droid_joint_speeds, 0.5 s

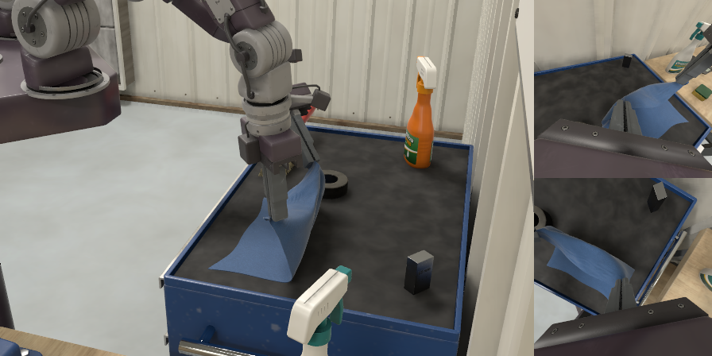R joints 58 41 102 9 33 -63, 294 -523 118, 11 0 -99, -5 -100 0, 2. L joints -45 77 47 70 32 -94, 438 -381 115, 6 -77 -63, -100 -8 0, 3. Torso joints 861. Camera -131 -1294 626, 41 79 -46, 89 -47 0

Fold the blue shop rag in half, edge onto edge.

[-0.01, 0.01, 0.39, -0.07, -0.35, 0.06, 0.96, -0.12, -0.03, -0.09, -1.18, 0.17, 1.12, 0.95, 0.000]
